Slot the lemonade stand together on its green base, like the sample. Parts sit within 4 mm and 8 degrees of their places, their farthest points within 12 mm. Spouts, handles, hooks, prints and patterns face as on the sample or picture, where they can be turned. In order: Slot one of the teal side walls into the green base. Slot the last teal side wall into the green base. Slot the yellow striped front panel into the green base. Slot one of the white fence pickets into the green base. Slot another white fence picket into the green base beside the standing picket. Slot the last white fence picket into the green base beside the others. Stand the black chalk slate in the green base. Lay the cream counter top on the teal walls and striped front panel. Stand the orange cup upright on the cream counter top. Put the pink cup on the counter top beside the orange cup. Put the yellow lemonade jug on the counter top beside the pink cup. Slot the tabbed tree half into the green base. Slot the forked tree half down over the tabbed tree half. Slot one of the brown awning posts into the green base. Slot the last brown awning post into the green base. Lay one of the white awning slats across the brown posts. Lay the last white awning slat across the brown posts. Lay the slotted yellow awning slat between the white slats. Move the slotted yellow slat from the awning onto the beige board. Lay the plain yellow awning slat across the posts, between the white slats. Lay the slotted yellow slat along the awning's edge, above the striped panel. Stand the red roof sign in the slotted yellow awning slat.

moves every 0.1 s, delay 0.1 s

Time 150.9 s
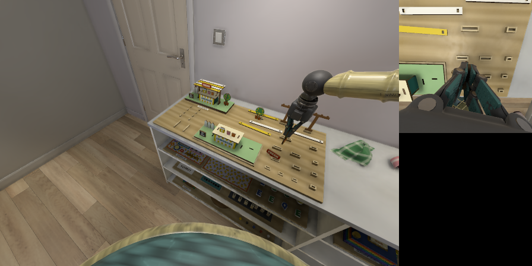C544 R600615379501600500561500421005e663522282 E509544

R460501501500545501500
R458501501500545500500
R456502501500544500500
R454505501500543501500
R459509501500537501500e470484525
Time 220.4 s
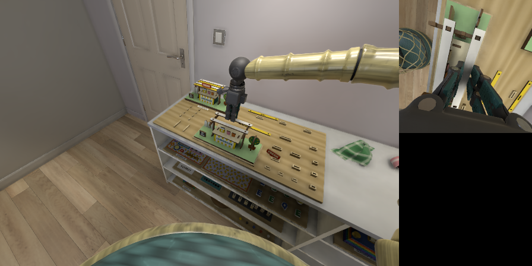C544 R538613404500600500553500585018e628527328 E509544

R500502500
hold
hold
R500501500500500500510
R500500500500500500508
hold
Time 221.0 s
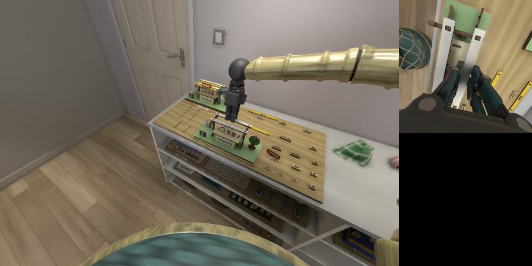C544 R538614404500600500553500585024e628527328 E509544

hold
hold
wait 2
R501491501500500500508
R505483504
R517481514
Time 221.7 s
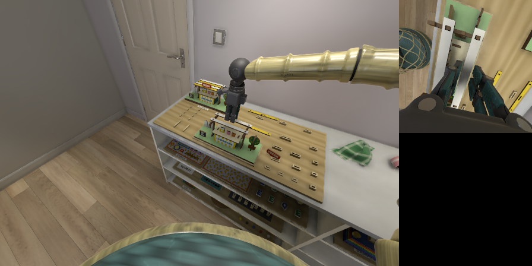C544 R539613404500600500553500585026e628527328 E509544

R529485524
R540489534
R545493538
R546496539
R547498539
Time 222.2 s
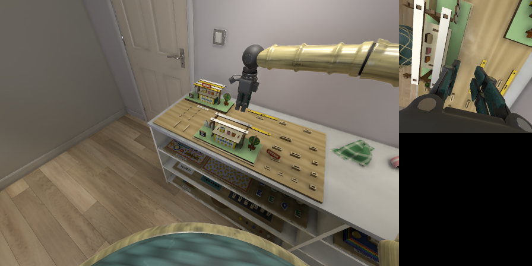C544 R558605420500600499553501585034e631529326 E509544

R547500539
R547502539
R544507537
R541511535
R537517532
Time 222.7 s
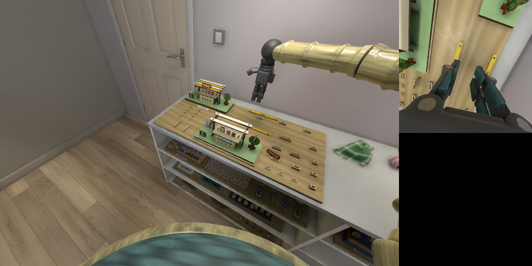C544 R580606439499600499553501585034e630534330 E509544

R533522529
R529528525
R524534520
R518540516
R513545512501499500500
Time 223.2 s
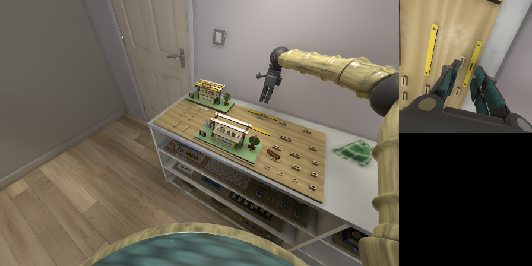C544 R598621454500600499553501585034e624549338 E509544

R507543508
R503537504
R501526501
R500516500
R499507500
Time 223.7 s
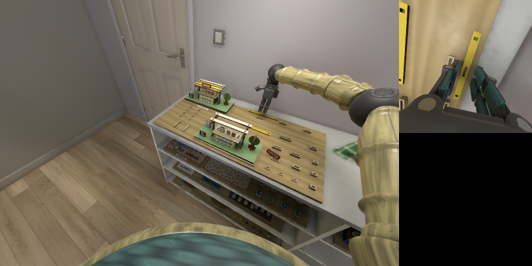C544 R602639457499600500553501585034e622558340 E509544

hold
hold
hold
hold
hold
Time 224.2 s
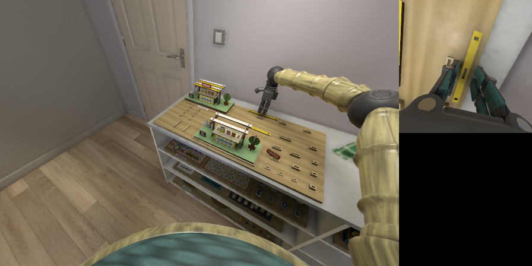C544 R602641457500600500553500585034e622559341 E509544

R499503500500500500494
R499507500
R499510500500501499500
R499510500
R499509500500500500500
R500506500
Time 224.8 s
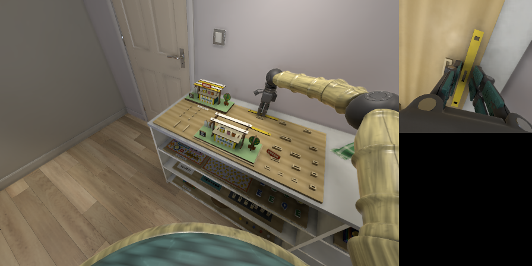C544 R601645457500600500553500585028e622561341 E509544

R500503500
hold
hold
hold
R499500500500500500484
hold
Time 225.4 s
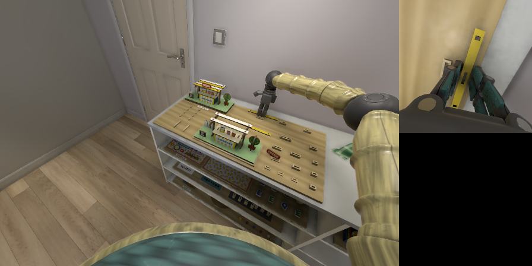C544 R601646457500600500553500585028e622562341 E509544

hold
hold
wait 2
R500488499500500500490
R499475499
R497461497
